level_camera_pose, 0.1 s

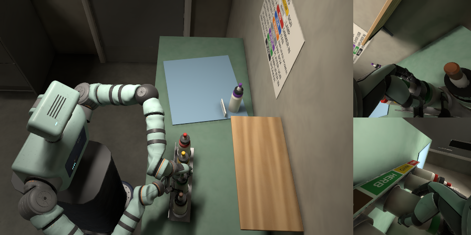R 24 1210 452, 85 53 -6, 7 0 100, 50, tips 13 8 105, 18 70 105, 3 71 105. L 27 1125 451, 0 100 0, -88 0 -48, 40, tips 13 -12 105, 20 -64 106, 5 -64 106. Base. Camera 1306, 0 83 55, 100 0 0
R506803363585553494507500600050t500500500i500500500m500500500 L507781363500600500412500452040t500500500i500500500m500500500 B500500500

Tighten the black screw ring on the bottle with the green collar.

R506803363585553494507500600035t503535491i499477495m501486497 L507782363499600500404499471025t500495500i500503500m500503499
